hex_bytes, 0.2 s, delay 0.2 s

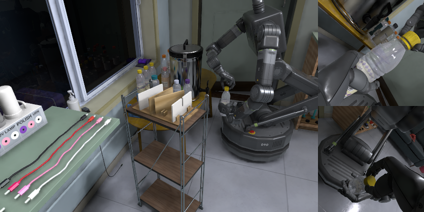R 438 727 1444, 1 100 0, 99 -1 -11, 23, tips 12 26 124, 24 61 125, 7 66 125, -10 43 56, -22 41 51. L 455 856 1476, 46 -1 89, 89 0 -46, 26, tips 17 -19 125, 23 -72 127, 4 -49 117, -13 -55 119, -29 -90 108. Base. Camera 1278, -3 51 86, 100 6 0

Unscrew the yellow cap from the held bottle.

7FE8048087F7802C50B507FD7E87FD80081A8028048198018008008008008008007FE7BB7F99B27FB80EE22800800800800800800800800800800800800800800800800800800
